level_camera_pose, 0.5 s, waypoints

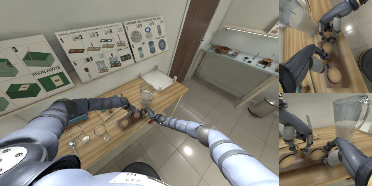R 13 745 426, -73 68 8, -11 -23 97, 14, tips 16 32 124, 23 61 126, 6 61 125, -10 40 66, -21 39 60. L -78 722 392, -21 94 -27, -57 -34 -74, 13, tips 15 -33 124, 24 -60 125, 6 -62 126, -10 -42 56, -22 -42 51. Base. Head 11 48. Camera 779, 0 74 67, 100 0 0
R503686356427568508489477597014t500500500i500500500m500500500r500500500l500500500 L481680348479594473443466426013t500500500i500500500m500500500r500500500l500500500 B500500500 E500500

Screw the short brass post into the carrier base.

R504690355428569507489479597022t488490501m499498499 L481681348466594504407466511000t501485495i499504498m500508496r500498499
